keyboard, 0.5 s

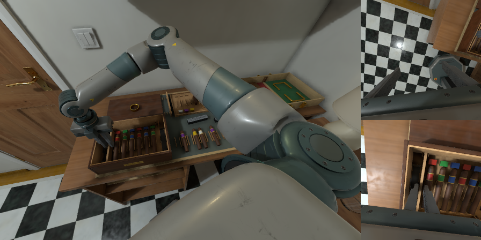R -332 543 298, 0 100 0, 98 0 21, 17. L -555 333 42, 0 100 0, 80 0 60, 128. Base. Head -37 50. Camera 1435, 0 77 64, 100 0 0

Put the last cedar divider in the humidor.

R> d55 r46 w66
